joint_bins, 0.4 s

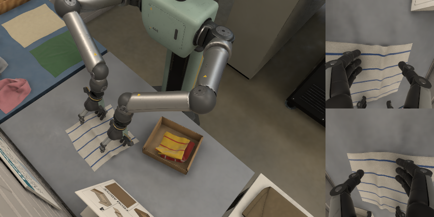R joints 105 14 -121 99 -62 -9 5, 582 -77 41, 32 -6 -95, -93 19 -33, 76, tips 0 -48 145, 23 46 147, 0 46 147, -23 46 147. L joints 101 25 -116 96 -58 -9 -31, 618 100 43, 32 -7 -94, 92 -20 33, 89, tips 0 55 145, 23 -52 147, 0 -52 147, -23 -51 146. Torso joints 680. Base. Camera 903 500 1202, -44 -26 -86, -62 78 8

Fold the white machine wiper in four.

126 130 132 112 127 153 115 139 128 127 128 128 128 128 128 126 128 128 125 128 128 116 129 103 117 157 117 140 128 123 128 128 132 128 128 133 128 128 132 128 128 128 128 128
